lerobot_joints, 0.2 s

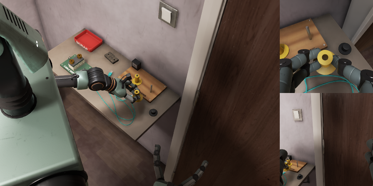R joints -32 9 126 98 -40 0, 410 -100 334, 70 71 7, 71 -70 4, 126, tips 0 -75 146, 12 74 147, -12 74 147. L joints -26 25 108 20 -36 94, 441 325 94, 70 -6 -71, -9 -100 -1, 14, tips 0 15 145, 12 -16 146, -12 -16 146. Torso joints 882. Base. Camera 133 -404 1195, 24 54 -81, 93 -38 2
{"right_j1.pos": -31.5, "right_j2.pos": 8.7, "right_j3.pos": 126.1, "right_j4.pos": 98.4, "right_j5.pos": -40.4, "right_j6.pos": -0.3, "right_grip.pos": 100, "right_thumb_x.pos": 0.0, "right_thumb_y.pos": -74.9, "right_thumb_z.pos": 145.6, "right_index_x.pos": 11.5, "right_index_y.pos": 73.6, "right_index_z.pos": 146.7, "right_middle_x.pos": -11.5, "right_middle_y.pos": 73.6, "right_middle_z.pos": 146.7, "left_j1.pos": -26.1, "left_j2.pos": 25.2, "left_j3.pos": 108.2, "left_j4.pos": 19.5, "left_j5.pos": -35.5, "left_j6.pos": 94.2, "left_grip.pos": 11, "left_thumb_x.pos": 0.0, "left_thumb_y.pos": 14.9, "left_thumb_z.pos": 144.7, "left_index_x.pos": 11.5, "left_index_y.pos": -15.6, "left_index_z.pos": 145.9, "left_middle_x.pos": -11.5, "left_middle_y.pos": -15.8, "left_middle_z.pos": 146.2, "t1.pos": 882.1, "forward.pos": 0.0, "left.pos": 0.0, "turn_left.pos": 0.0}

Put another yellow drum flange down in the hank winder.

{"right_j1.pos": -31.6, "right_j2.pos": 7.9, "right_j3.pos": 126.3, "right_j4.pos": 97.5, "right_j5.pos": -40.8, "right_j6.pos": -0.1, "right_grip.pos": 100, "right_thumb_x.pos": 0.0, "right_thumb_y.pos": -74.9, "right_thumb_z.pos": 145.6, "right_index_x.pos": 11.5, "right_index_y.pos": 73.6, "right_index_z.pos": 146.8, "right_middle_x.pos": -11.5, "right_middle_y.pos": 73.6, "right_middle_z.pos": 146.8, "left_j1.pos": -26.2, "left_j2.pos": 25.7, "left_j3.pos": 107.9, "left_j4.pos": 20.1, "left_j5.pos": -35.1, "left_j6.pos": 94.2, "left_grip.pos": 0, "left_thumb_x.pos": 0.0, "left_thumb_y.pos": 1.0, "left_thumb_z.pos": 138.6, "left_index_x.pos": 11.5, "left_index_y.pos": -4.5, "left_index_z.pos": 141.8, "left_middle_x.pos": -11.5, "left_middle_y.pos": -4.5, "left_middle_z.pos": 141.6, "t1.pos": 882.1, "forward.pos": -0.2, "left.pos": -1.7, "turn_left.pos": -0.1}
